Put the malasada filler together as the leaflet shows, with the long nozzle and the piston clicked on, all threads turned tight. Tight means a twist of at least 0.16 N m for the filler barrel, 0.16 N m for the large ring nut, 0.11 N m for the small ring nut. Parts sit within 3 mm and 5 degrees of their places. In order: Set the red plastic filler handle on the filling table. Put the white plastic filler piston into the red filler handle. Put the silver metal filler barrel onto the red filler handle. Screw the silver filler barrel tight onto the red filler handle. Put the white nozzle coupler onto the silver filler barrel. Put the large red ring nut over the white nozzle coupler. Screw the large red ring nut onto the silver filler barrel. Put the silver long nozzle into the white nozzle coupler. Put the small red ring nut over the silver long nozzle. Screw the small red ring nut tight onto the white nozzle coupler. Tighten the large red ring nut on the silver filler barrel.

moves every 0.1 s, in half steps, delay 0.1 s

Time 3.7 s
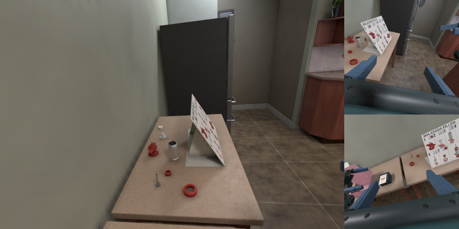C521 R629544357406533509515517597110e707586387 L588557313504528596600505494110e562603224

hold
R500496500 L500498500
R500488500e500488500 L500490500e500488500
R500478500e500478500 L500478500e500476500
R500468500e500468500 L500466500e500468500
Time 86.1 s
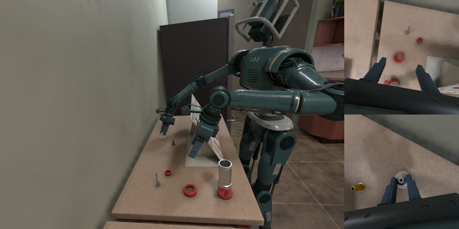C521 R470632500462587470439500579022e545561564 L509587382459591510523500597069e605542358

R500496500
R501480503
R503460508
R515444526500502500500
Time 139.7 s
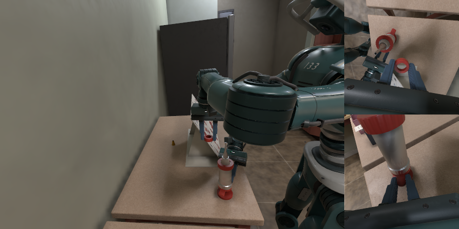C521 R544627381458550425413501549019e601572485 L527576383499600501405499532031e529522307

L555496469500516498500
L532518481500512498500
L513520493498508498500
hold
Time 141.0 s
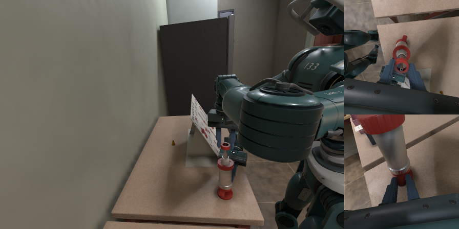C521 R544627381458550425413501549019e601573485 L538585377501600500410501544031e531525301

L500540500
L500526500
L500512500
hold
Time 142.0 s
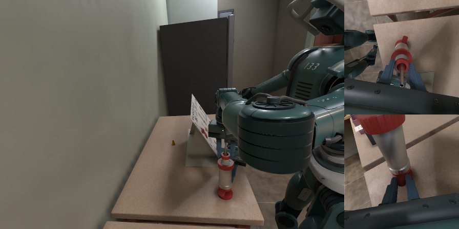C521 R544627381458550425413501549019e601573485 L539593377500600501410500544031e530529302

L500506502
hold
hold
L500502500500546500500
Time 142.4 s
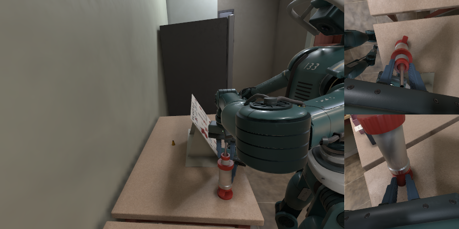C521 R544627381458550425413501549019e601573485 L539594377500600500410500544031e530529302

L500502500500592502500e500494500
L500504500500606502500
L500504500500606500500
L500504500500606500500
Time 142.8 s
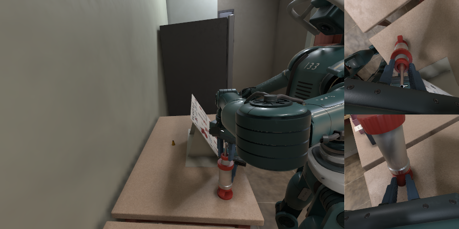C521 R544627381458550425413501549019e601573485 L539594377500600500447500585031e530529302

L500504500502608502500e502496498
L500504500502608502500
L500504500500608500500
L500504500500608500500
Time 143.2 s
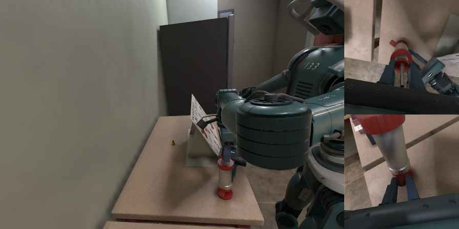C521 R544627381457550425413501550019e601573485 L539594377500600500526500597031e530528302

L500504500502606500500e502498498
L500504500502606500500
L500504500502608500500
L500504500500608500500
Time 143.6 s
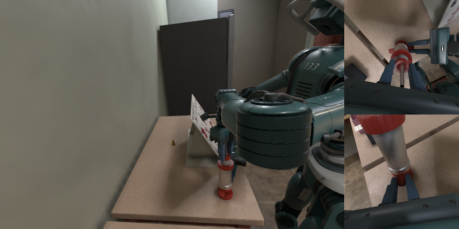C521 R544627381458550425413501549019e601573485 L539594377500600500588500547031e530528302

L500504500500606502500e500496500
L500504500502606500500
L500504500500608500500
L500504500500608500500e500498500
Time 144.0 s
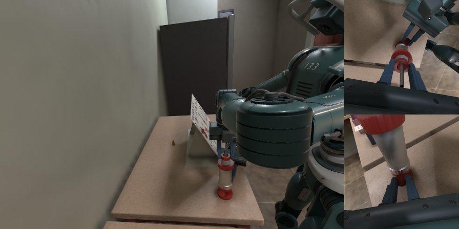C521 R544627381457550425413500549019e601573485 L539594377500600500594500467031e530528302

L500504500500608500500
L500504500500606500500
L500504500500606500500e500498498
L500504500502608500500
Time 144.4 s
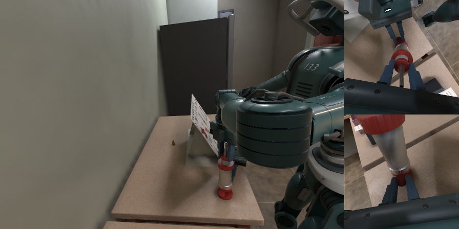C521 R544627381458551425413500549019e601573485 L539594377500600500540500408031e530528302

L500504502500608502500
L500504502500608502500e498498502
L500504502500608500500
L500504500500606500500
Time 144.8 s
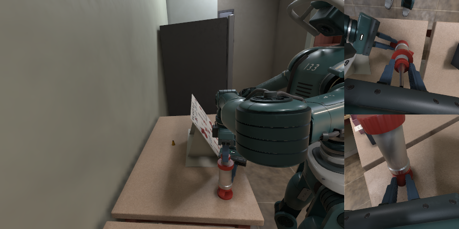C521 R544627381458550425413501549019e601573485 L538594377500600500460500408031e530527303

L500504500502606500500
L500504500502608500500e502496498
L500504500500600500500
L500504500500562500500
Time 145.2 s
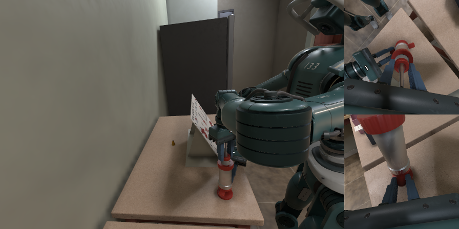C521 R544627381458551425413501550019e601572485 L538595377500600501406500467031e530527302

L500504500
hold
L500504500500500500500
L500504500500500500510
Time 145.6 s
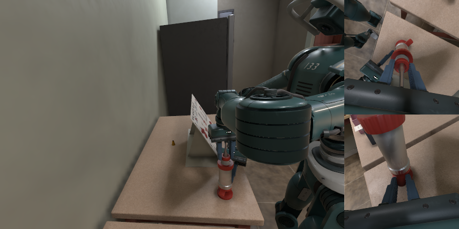C521 R544627381458551425413501550019e601573485 L539595377500600500400500494031e530527303

hold
hold
hold
L500500500500492500500
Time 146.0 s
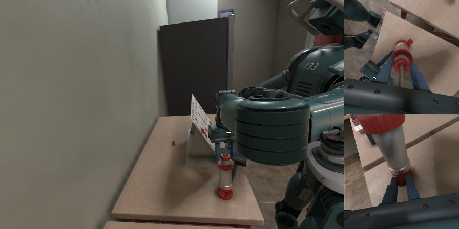C521 R544627381458550425413501549019e601573485 L538595377500600500400500494041e530527303

L500498500500454500500
L500496500500414500500
L502496498500396500500e502496496
L500498498500394500500
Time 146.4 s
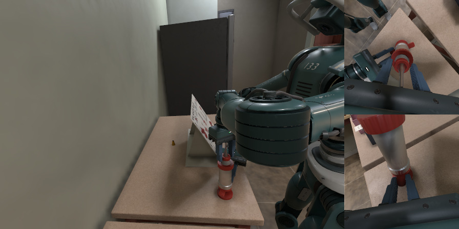C521 R544627381458550425413501549019e601572485 L539595377500600500412500452041e530527303

L500500500500392500500
L500500500500392500500
L500500500502394498500e502498498
L500500500502394498500
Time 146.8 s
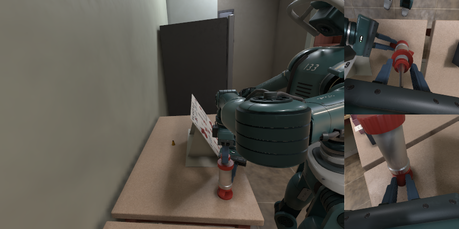C521 R544627381458550425413501549019e601573485 L539594377500600500476500403041e530528302

L500500500500392500500
L500500500500392500500
L500500500500394500500e500498498
L500500500500394500500
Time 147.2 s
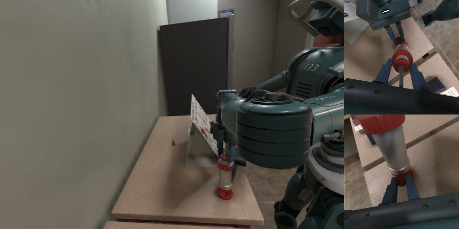C521 R544627381458550425413501549019e601573485 L539594377500600501555500416041e530528302

L500500502500394498500
L500500500500392498500
L500500500500392500500e500498498
L500500500500394500500
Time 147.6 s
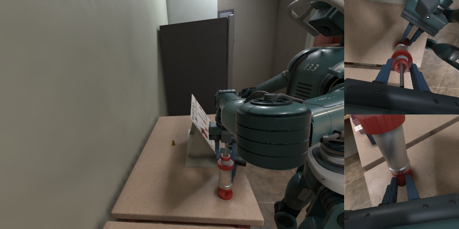C521 R544627381458550425413501549019e601573485 L539594377500600500599500483041e530528302

L500500500500394500500
L500500500500392500500
L500500500500392500500e500498498
L500500500500394500500
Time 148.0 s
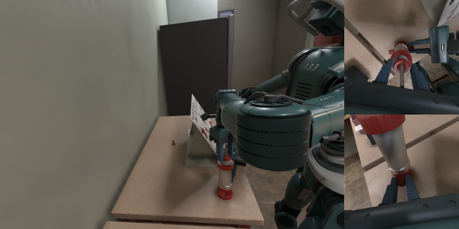C521 R544627381458550425413501549019e601573485 L539594377500600500579500561041e530529302

L500500500500394500500
L500500500500394500500e500500498
L500500500500394500500
L500500500500392498500
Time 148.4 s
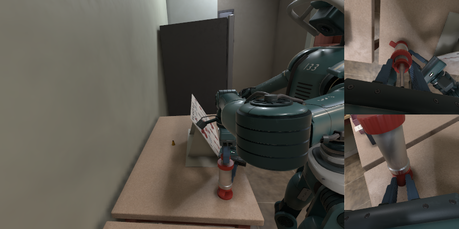C521 R544627381458550425413501549019e601573485 L538594377500600500510500599041e530529302

L500500500502392498500e502500498
L500500500500394500500
L502500500500394500500
L500500500500400500494
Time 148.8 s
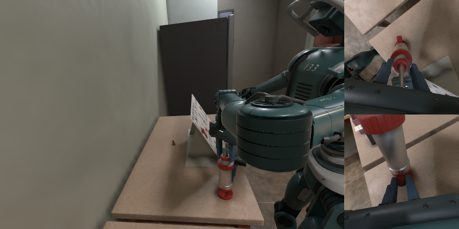C521 R544627381458550425413501549019e601573485 L539594377500600500434500575041e530529302

L500500500500438500500
hold
L500502500500498500494
hold
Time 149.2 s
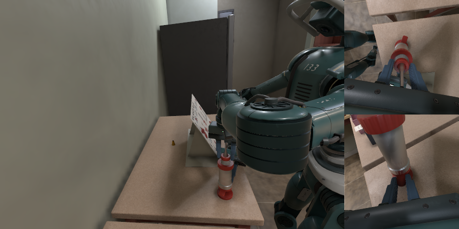C521 R544627381458550425413501549019e601573485 L539594377500600501411499546032e530530302

L500500500500500500494
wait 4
L500502500500546500500e500492500
L500502500500592500500
L500502500500606500500
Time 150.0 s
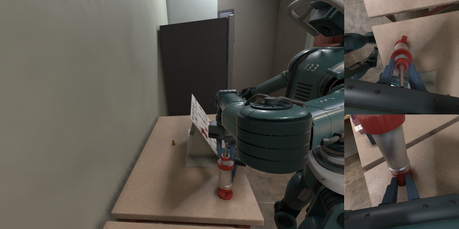C521 R544627381458550425413501549019e601573485 L539594377500600501418499558031e530529302

L500502500500606500500
L500502500500606500500e500496500
L500502500500606502500
L500502500500606502500
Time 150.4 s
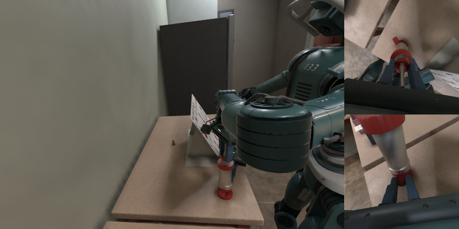C521 R544627381458550425413501549019e601573485 L539594377501600500486500599031e530529302

L500502500500608502500
L498502500500608500500e500494500
Re498492498 L498502500500608500500
L500502502500606502500
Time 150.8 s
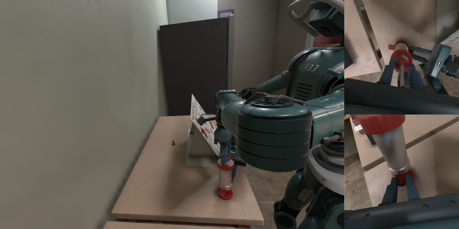C521 R544627381458550425413501549019e601573485 L539595377500600500563500578031e530528302

L500502502502606502500
L500502500502608500500
L500502500500608500500
L500502500500606502500
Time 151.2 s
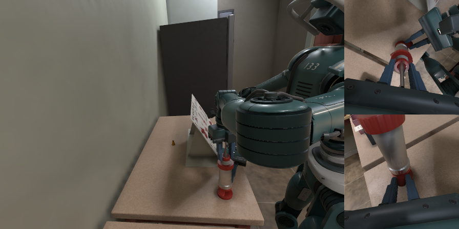C521 R544627382457550425413501550019e601572485 L539595377500600500600500507031e530528302

L500502502500606502500e500496498
L500502500500608500500
L500502500500608500500
L500502500502606500500e502496496
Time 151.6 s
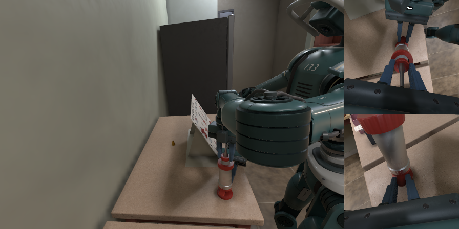C521 R544627382457550425413500550019e601573485 L539595377500600500573500432031e530528303

L500502502502606500500
L500502502500608500500
L500502502500608500500
L502502500502606500500e502496496
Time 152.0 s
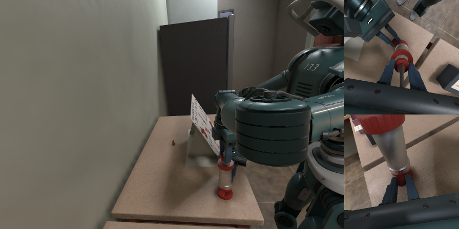C521 R544627381457550425413500550019e601573485 L538595377500600500500500400031e530528303

L502502500502606500500
L502502500502608500500
L500504502500608500500e498498502
L500504500500608500500
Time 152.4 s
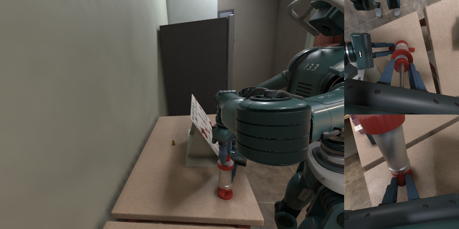C521 R544627381457550425413500549019e601573485 L539595377500600500427500432031e530527302

L500502500502600500500
L500502500502560500500
L500502500500520500500
hold
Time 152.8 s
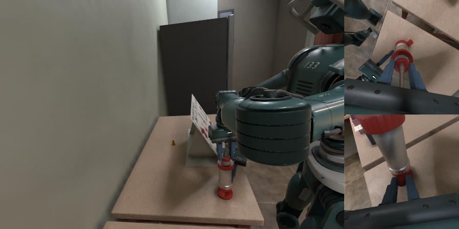C521 R544627381458551425413501550019e601572485 L539595377500600501400500492031e530527302

hold
L500502500500500500510
hold
hold
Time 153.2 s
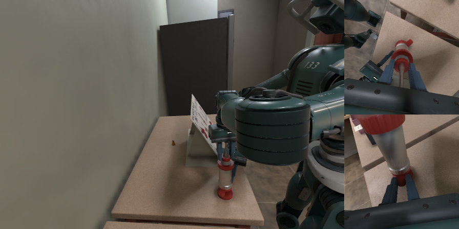C521 R544627381458550425413501550019e601572485 L539595377500600500400500495035e530527303

hold
L500498500500478500500
L500498500500440500500
L500498500502416500500e502496500
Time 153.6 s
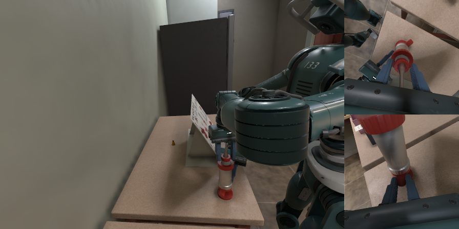C521 R544627381458550425413501549019e600572484 L539595377500600500401500488041e530527303

L500498500502410500500
L500498500500410498500
L500500500500410498500
L500502500500408500500
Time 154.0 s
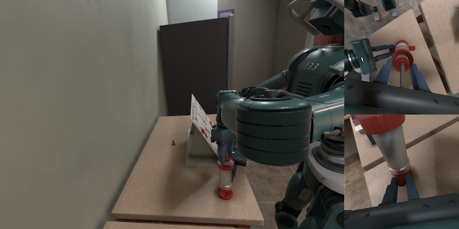C521 R544627381458550425413501549019e600572485 L539595377500600500430500429041e530527302

L500500500500408500500e500496500
L500500500500410500500
L500500500500410500500
L500500500500408498500
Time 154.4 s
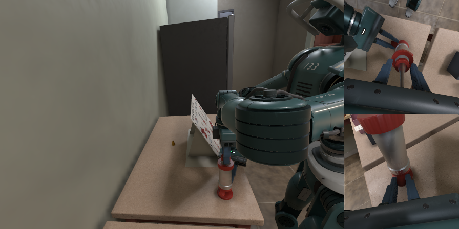C521 R544627381458550425413501549019e600572485 L539595377500600500492500400041e530527303

L500500500502408500500e502498496
L500500500500430500500
L500500500500468500500
hold
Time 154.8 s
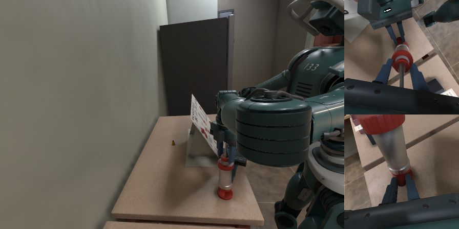C521 R544627381458550425413501549019e600572485 L539595377500600500553500415041e530527303

L500500500
L500500500500500500494
hold
hold
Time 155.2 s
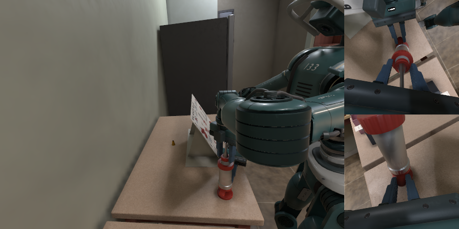C521 R544627381458550425413501549019e600572485 L539595377500600500556501417036e530527302

L500500500500502500494
hold
L500500500500500500494
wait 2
L500500500500522500500
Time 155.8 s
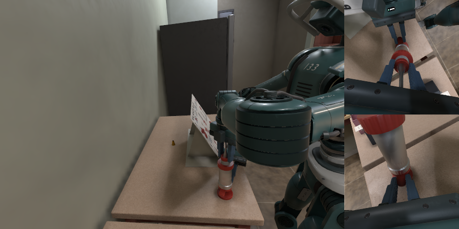C521 R544627381458550425413501549019e600572485 L539595377500600500556500417032e530527302

L500500500500562500500
L500500500500590500500
L500502500500596500500e500498500
L500502500500596500500
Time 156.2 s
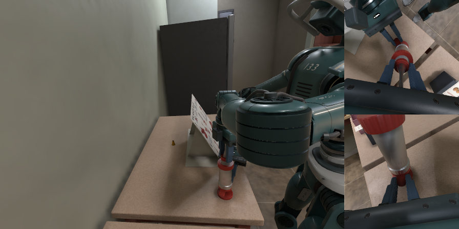C521 R544627381458550425413501549019e600572485 L539595377500600501518501402031e530528302

L500502500500598500500
L500502500500598502500e500496500
L500502500500598502500
L500502500500576502500
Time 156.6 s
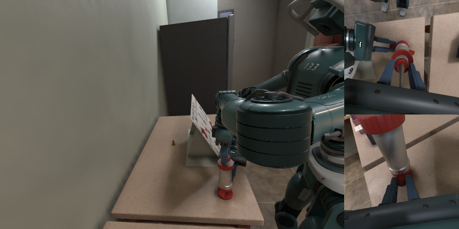C521 R544627381458550425413501549019e600572485 L539595377500600501446501416031e530527302

L500502500500536500500
hold
hold
L500502502500518500500
